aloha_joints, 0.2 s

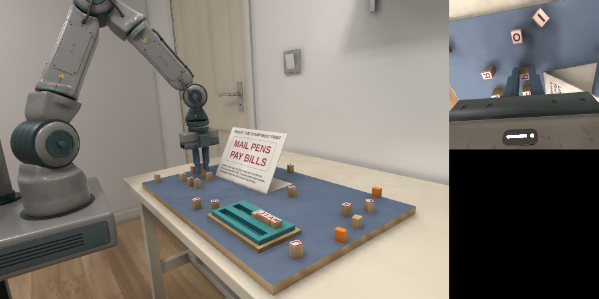R joints -31 24 -37 126 25 37 66, 453 -4 46, 0 1 -100, 100 0 0, 16. Torso joints 421. Base. Camera 109 -812 299, 46 86 -22, 87 -48 -7
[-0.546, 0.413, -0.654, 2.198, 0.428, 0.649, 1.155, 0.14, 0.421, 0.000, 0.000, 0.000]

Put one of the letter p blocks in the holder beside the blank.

[-0.556, 0.403, -0.664, 2.195, 0.415, 0.661, 1.167, 0.00, 0.421, 0.000, 0.000, 0.000]
